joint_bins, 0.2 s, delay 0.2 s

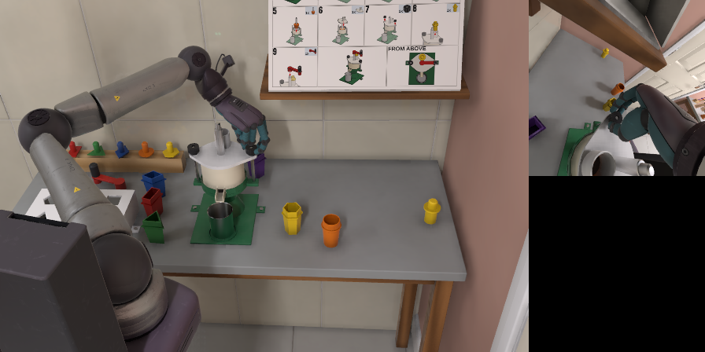R joints -49 75 -94 85 40 77 65, 560 -72 199, 0 -3 -100, -16 -99 3, 18, tips 14 29 124, 24 59 125, 5 64 126, -10 43 56, -22 42 51. Torso joints 640. Base. Camera -479 -457 952, 75 26 -61, 29 -96 -5

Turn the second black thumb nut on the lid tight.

128 128 128 128 128 128 128 58 126 117 130 129 132 129 128 137 130 128 128 128 128 128 128 128 128 128 128
